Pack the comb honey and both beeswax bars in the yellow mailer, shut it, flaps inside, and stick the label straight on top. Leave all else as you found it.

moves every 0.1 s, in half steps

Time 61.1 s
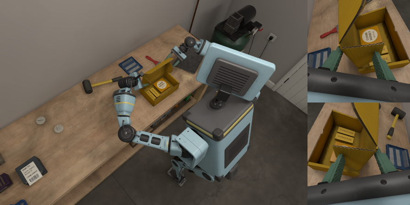C560 R550795496437560451422454544062e657783504 L511795460557560557534546418062e485782354

R531542458521482512500 L541544465512520521500
R529548464519484510500 L535550469511518517500
R526550474515486509500 L524550470511514513500
R524544482509490509500 L516546473509510509500
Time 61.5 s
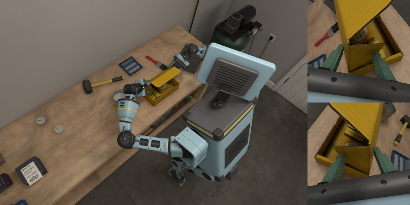C560 R557805488438562451422443526062e665787503 L518805453556561556517557420062e485787347

R519536489507492507500 L508538479506508506500
R514518499502500500500 L501526486504506504500
R507498509493508491500 L500514494
R505478518481520482500
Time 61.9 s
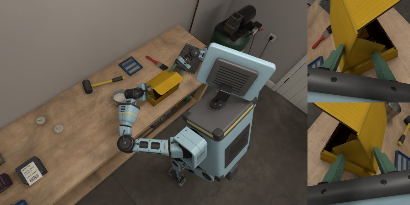C560 R560809487438562452422442526062e669789503 L519810450556561556512561422062e485790343

R504462526472530474500
R499458534464538469500
R489464539461540467500e477468506
R474474544461542465500
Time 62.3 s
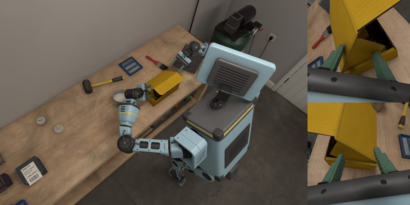C560 R560801494439563452424470557062e666783504 L519810450556561556512561422062e485790343

R460482547461542463500
R456492547461540465500
R458492545465540467500
R465494539470534472500
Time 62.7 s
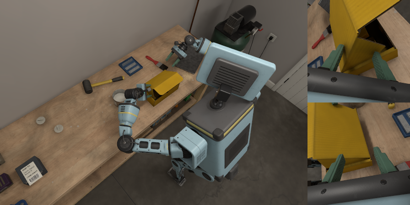C560 R551798504442565452442508581062e654779505 L519810450556561556512561422062e485790343

R474494528478524478500
R485498517487516487500
R493498507
hold
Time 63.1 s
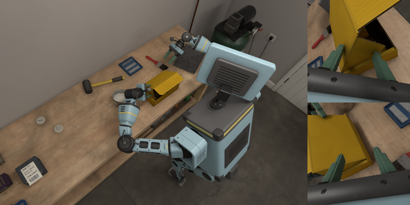C560 R547798509443566452455523586062e648777504 L519810450556561556512561421062e485790343

hold
hold
R487506485493508493540
R474514468485516487540
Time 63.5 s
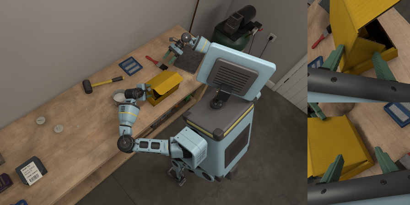C560 R545798506443566452459528587075e647777504 L519810450556561556512561421062e485790343

R460520451478522480540
R454524444474528476528
R451526440472532474500
R452526442472530476500
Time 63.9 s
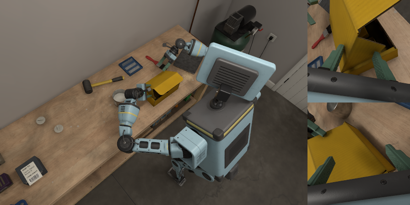C560 R536803494444567451484549586110e641778503 L519810450556561556512561421062e485790343

R460528449478524480500e470498494
R471534458485516487500
R484534469493508493500
R492536475498504498500 L498498498498500500500
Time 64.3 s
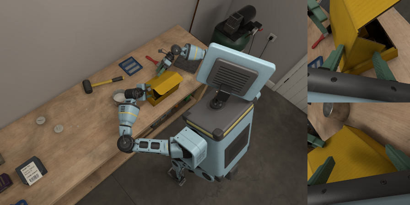C560 R530811486445567450498558581110e637779502 L519810450556561556512561421062e485790343

R494534477 L485488485492494495500
R495530482500500500500 L476474470485488489500
R497518488 L496452452474478480500
R500510494 L529434440462470469500e493454463
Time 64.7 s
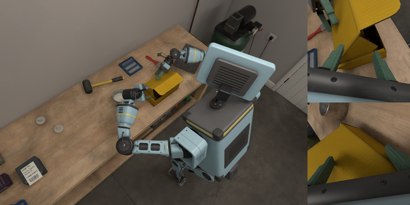C560 R529815483444567450498559581110e636782501 L518803442557563553528546416062e484786339

L563426441457466464500e493448463
R504504500 L587430447455466464500
L603444468457466464500
L609458495463468467500
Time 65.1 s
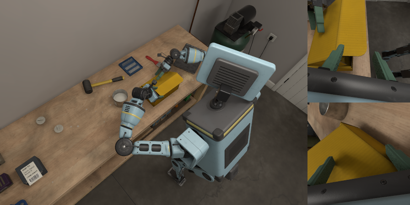C560 R529815483444567450498559581110e636782501 L537789433561564547556507418062e483776335

L610484529470476476500
L602502552477484482500e507480589
L582510553485490487500e510484579
L555506539493492491500
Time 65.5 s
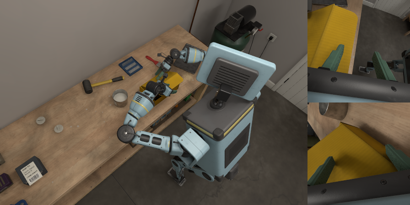C560 R529816483444567450498559581110e636782501 L556789442563564544565487425062e484772351

L527504518496496496500
L508500505
hold
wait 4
L500500498
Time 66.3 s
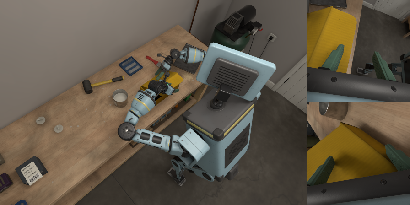C560 R529816483444567450498559581110e636782501 L558790443563564544565486426062e485771355

hold
hold
hold
L500520496
L500542494
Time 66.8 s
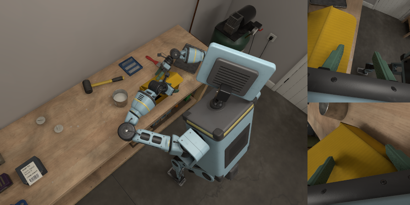C560 R529816483445567450498559581110e636782501 L559791443563564544565486426062e485772354

L500550498506496504500
L500546504509490511500
L497542508511486513500
R500500500502498502500 L495540512511484513500
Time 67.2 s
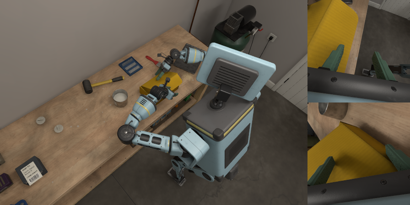C560 R530816483445567450498558581110e636782501 L559801443557564551570495429062e484775352

L493540515513484511500
L488538519513486511500
R498502500502498500500 L486534521513486511500
R500502498502498502500 L484530525513486511500e502512506
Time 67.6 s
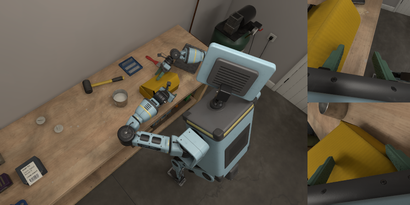C560 R529816483445567451496557582110e636782501 L557808447545563563577508437061e484778351

R500504496502496502500 L486528521511488509500
R500506496504494504500 L489528517507490507500
R500510494506492504500 L493528509504494502500
R501514492506492506500 L498530504
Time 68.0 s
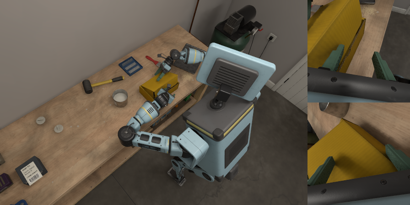C560 R530817482445567451491554584110e637783501 L555814450538561570581515443061e485782352

R501516492507492507500 L500530500
R501516492507490507500 L502528498
R500512494 L502516498
hold
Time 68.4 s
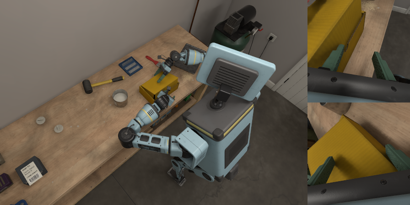C560 R530819481444567451484550585110e637784501 L556820449538560570581515443061e485786351

hold
hold
R500508496504496502500 L497490482
R498512496508492505500 L493480459500500502500
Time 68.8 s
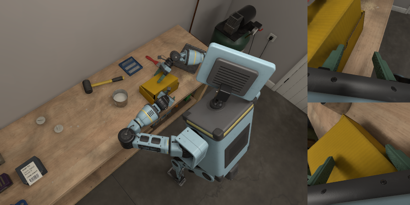C560 R530819481444566450482549585110e637785501 L556818446538561570581515443062e485786350

R496516494513486509500 L477474440500498504500e489470435
R494516494517482511500 L451472432499498508500e491460413
R493516493519480516500 L419480439497496512500e494458397
R490516495521476518500 L393488453495494514500
